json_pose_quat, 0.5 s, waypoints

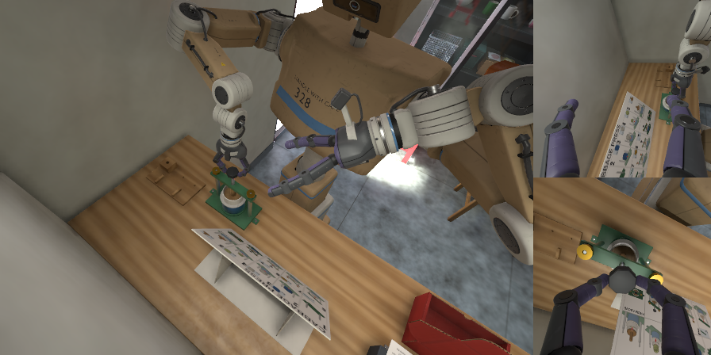R 334 -112 232, 0 0 -100, -52 86 0, 35, tips 0 -26 145, 0 26 146. L 406 130 559, 54 -61 -58, -83 -49 -26, 126, tips 0 75 146, 0 -74 147. Base. Camera 648 287 902, -46 -37 -81, -71 69 9
{"right": {"position": [0.334, -0.112, 0.232], "rotation": [0.001, 0.269, -0.963, -0.001], "gripper": 0.035, "thumb": [0.000, -0.026, 0.145], "index": [0.000, 0.026, 0.146]}, "left": {"position": [0.406, 0.130, 0.559], "rotation": [0.119, 0.740, -0.492, 0.442], "gripper": 0.126, "thumb": [0.000, 0.075, 0.146], "index": [0.000, -0.074, 0.147]}, "base": [0.000, 0.000, 0.000]}

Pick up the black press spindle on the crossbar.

{"right": {"position": [0.334, -0.113, 0.232], "rotation": [0.001, -0.305, -0.952, 0.000], "gripper": 0.019, "thumb": [0.000, -0.006, 0.139], "index": [0.000, -0.002, 0.135]}, "left": {"position": [0.406, 0.131, 0.559]}, "base": [0.000, 0.000, -0.001]}
